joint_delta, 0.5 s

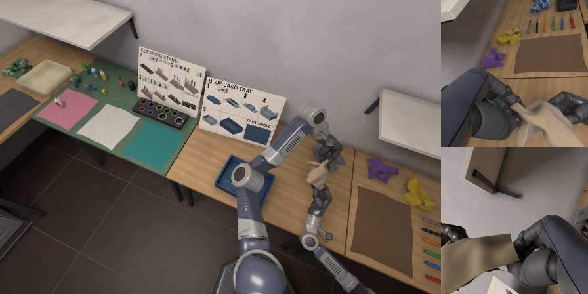R joints 28 21 -90 91 88 60 28, 506 38 208, 64 63 44, 71 -71 -1, 0, tips 16 47 122, 21 57 126, 5 49 123, -12 49 122, -27 51 109. L joints 18 85 -41 57 89 -101 -17, 548 65 311, -29 -13 -95, -45 89 1, 0, tips 14 -45 122, 23 -57 127, 5 -51 123, -13 -49 122, -27 -50 109. Torso joints 500. Base. Camera 61 334 1004, 48 15 -86, 37 -93 5

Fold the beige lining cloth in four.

R794657276597458301730500t501511496i499489496m500499499l500501500 L512495503503501494492500t503486494i497514495m500501499r500500500l500500500 B500500500
